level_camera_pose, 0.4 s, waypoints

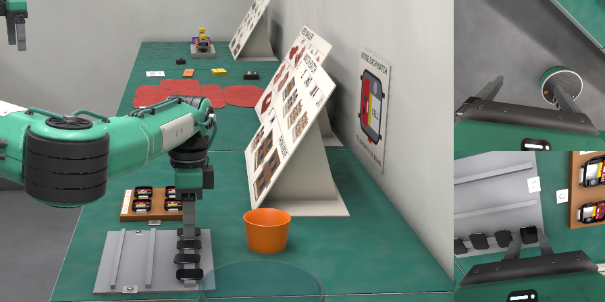R -67 512 1189, 0 100 0, -6 0 100, 35. L -577 296 1952, 0 100 0, 47 0 -88, 110. Base. Camera 537, 0 30 96, 100 0 0
R483628547500600500494500600035 L356574738500600500547500412110 B500500500

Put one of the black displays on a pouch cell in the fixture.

R483625550500600500505500600030
